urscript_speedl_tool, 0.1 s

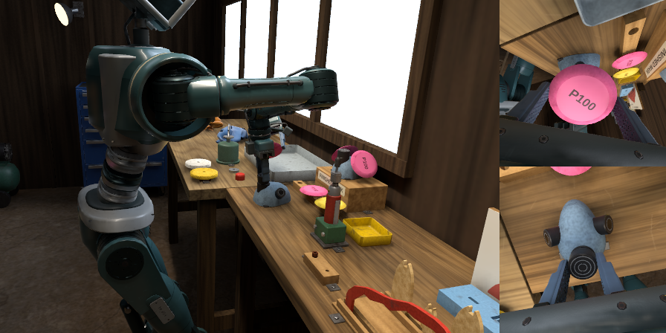R 58 376 1148, 13 99 3, 29 0 -96, 38. L 81 331 1307, 10 61 -78, 93 -34 -15, 89. Base. Camera 466, 1 29 96, 100 -4 0

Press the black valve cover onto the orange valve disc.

speedl(in_tool([0.006, 0.000, 0.011, 0.01, -0.35, 0.00]), a=5) # right
rq_move(191) # right
speedl(in_tool([0.000, 0.000, 0.000, 0.00, 0.00, 0.00]), a=5) # left
rq_move(71) # left
set_base([0.000, 0.000, 0.00])
